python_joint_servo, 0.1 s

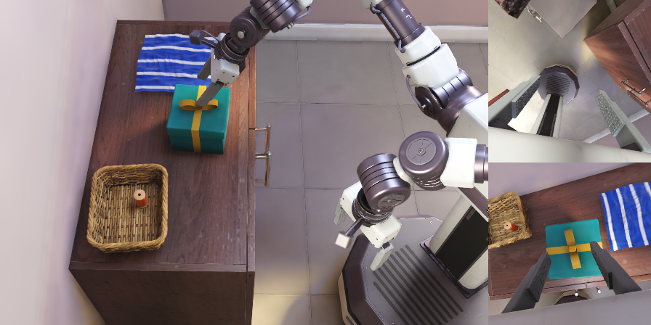R joints -12 126 14 98 -64 11 -33, 506 -549 972, 43 -25 -87, -51 -86 -1, 71. L joints 154 -7 -134 95 -27 58 -159, 444 -43 985, 0 0 -100, 0 -100 0, 104. Torso joints 528. Camera 883 216 1975, -30 -45 -84, -84 54 1
right.servo_j([-0.217, 2.201, 0.250, 1.702, -1.117, 0.190, -0.579])
right.gripper.move(0.071)
left.servo_j([2.679, -0.125, -2.339, 1.662, -0.478, 1.013, -2.775])
left.gripper.move(0.104)
torso.move(0.528)

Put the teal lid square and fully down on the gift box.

right.servo_j([-0.127, 2.234, 0.255, 1.745, -1.182, 0.244, -0.556])
right.gripper.move(0.080)
left.servo_j([2.679, -0.126, -2.340, 1.660, -0.478, 1.014, -2.776])
